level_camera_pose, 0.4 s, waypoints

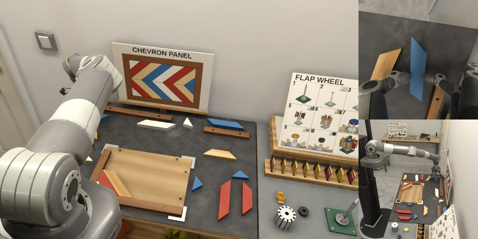R -387 927 1001, 0 100 6, 11 -6 99, 27, tips 0 -28 158, 30 119 162, 0 22 160, -30 122 159. Base. Camera 1794, 2 69 73, 100 -3 0
R403732500500600506511494599027t500500500i500500500m500500500r500500500 B500500500

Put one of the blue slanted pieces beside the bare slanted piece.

R403727500500600506511494599012t500503499i500499501m500498499r500491507
